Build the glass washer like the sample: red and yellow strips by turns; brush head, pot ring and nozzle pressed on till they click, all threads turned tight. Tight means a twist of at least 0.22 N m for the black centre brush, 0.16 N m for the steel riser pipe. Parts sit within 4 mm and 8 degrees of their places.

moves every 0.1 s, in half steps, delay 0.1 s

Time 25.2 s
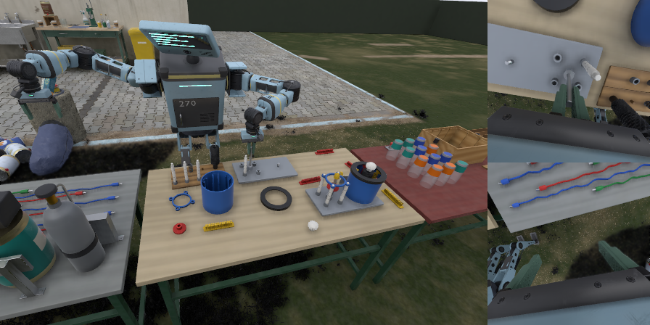C536 R271629498500600500403500477110e293577572 L517675506501600501402501479011e569605561

hold
hold
L501502497500548500500
L501502497500596500500e499496498
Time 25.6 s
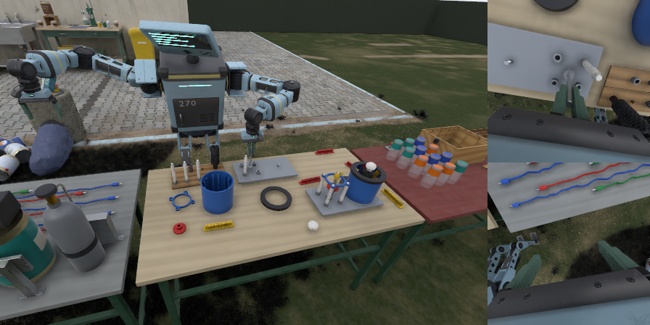C536 R271629498500600500403500477110e293577572 L517676506500600501401501483011e570606561

L499502498500612500500
L499502498500616500500
L499502498500616500500e499494498
L499502498500616500500
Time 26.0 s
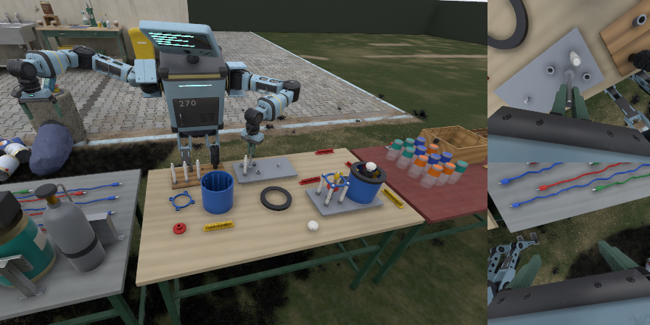C536 R271629498500600500403500477110e293577572 L518676506500600501422500562011e570605561

L499502498500618500500
L497502499500616500500
L497502499500616500500e498494497
L497502499500616500500
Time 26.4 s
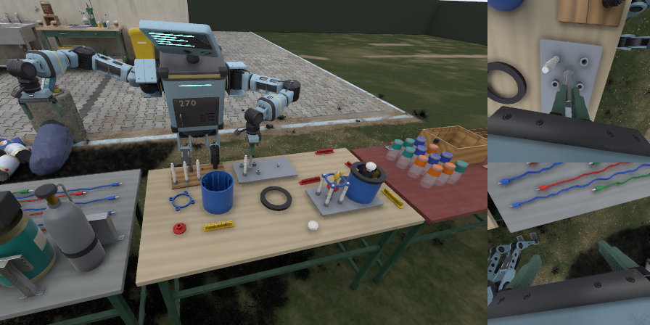C536 R271629498500600500403500477110e293577572 L518676506500600501498499600011e569605561

L497502499500616500500
L497502499500618500500e497496495
L498502501500616500500
L498502501500614500500
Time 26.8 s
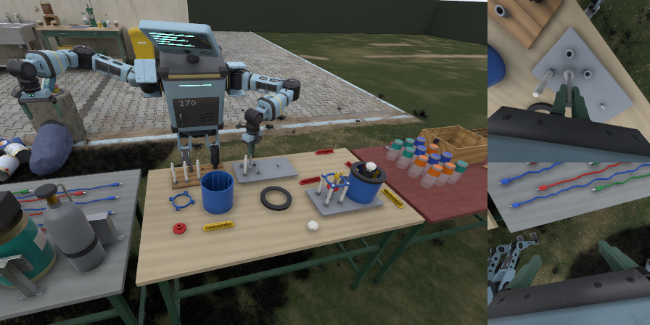C536 R271629498500600500403500477110e293577572 L518676506500600501575499566011e569603560

L498502501500616500500
L498502501500618500500e498494497
L498502501500614500500
L498502501500606500500
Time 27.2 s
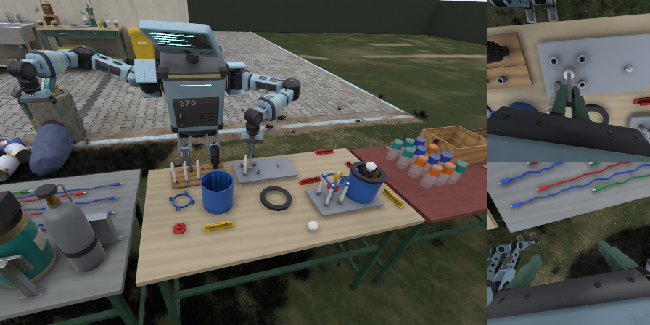C536 R271629498500600500403500477110e293577572 L517676506500600501599500485011e569603560

L500502500500566500500
L501502502500524500500
hold
hold
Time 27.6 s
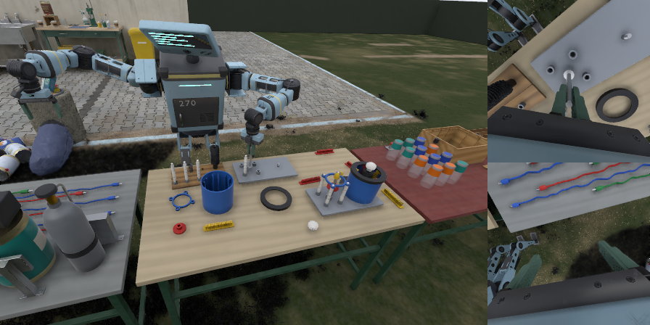C536 R271629498500600500403500477110e293577572 L517676506500600501585500447011e569603560

L500500500500500500500
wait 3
L500500500500454500510
L501502502500410500509
L501502502500392500500
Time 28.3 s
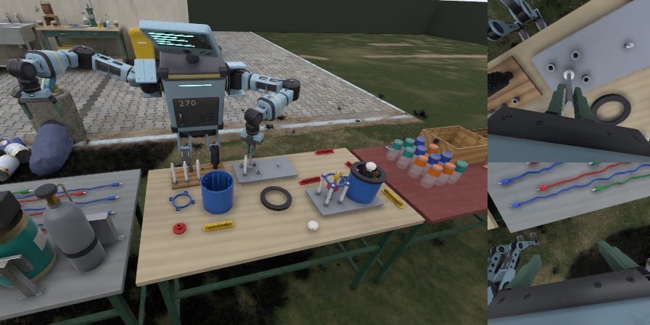C536 R271629498500600500403500477110e293577572 L517676506500600501595500468021e569603560

L500502500500388500500e500500500
L500500500500386500500
L499498498500384500500
L500500500500384500500e500502500
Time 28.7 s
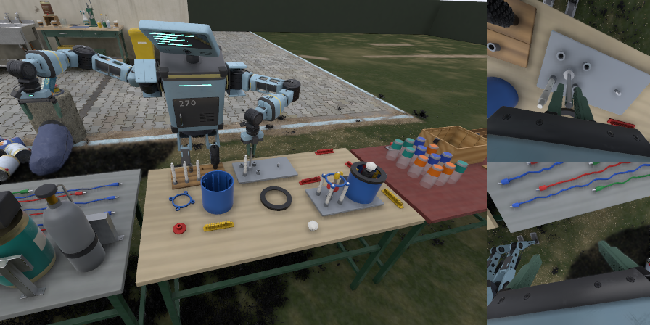C536 R271629498500600500403500477110e293577572 L517676506500600501587499550020e569604560

L500500500500384500500
L500500500500386500500
L500500500500384500500e500502500
L500500500500384500500
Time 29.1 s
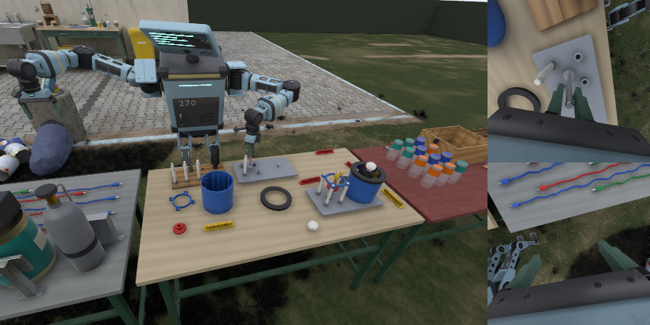C536 R271629498500600500403500477110e293577572 L517676506500600501517499598020e569605560

L500500500500384500500
L501502502500384500500e501502502
L500500500500384500500
L500500500500384500500
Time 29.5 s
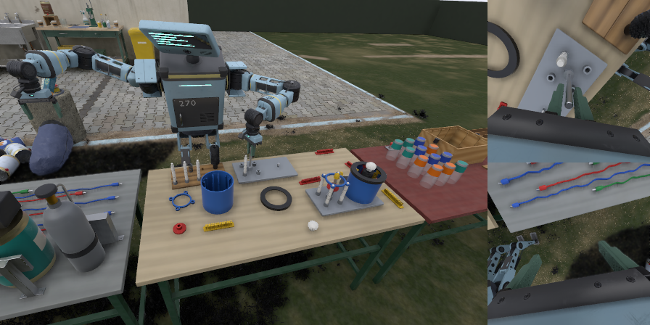C536 R271629498500600500403500477110e293577572 L518676506500600501435499576020e569606561

L500500500500386500500e500502500
L500500500500384500500
L500500500500386500500
L500500500500384500500
